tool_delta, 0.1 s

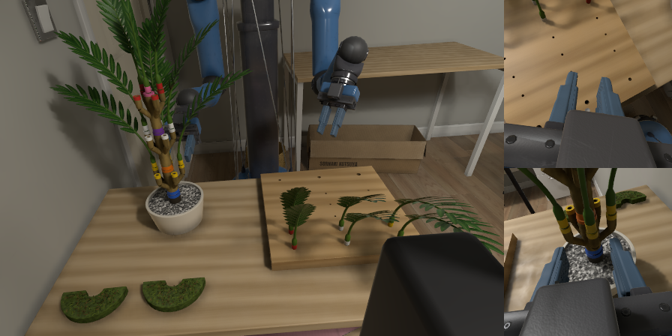R -223 402 693, -5 33 -94, -100 0 5, 50. L 181 369 731, -35 77 -53, -83 0 55, 26. Base. Camera 1264, -3 55 84, 100 6 0

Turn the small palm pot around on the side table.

R494509504515501495500 L500500500 B500500500
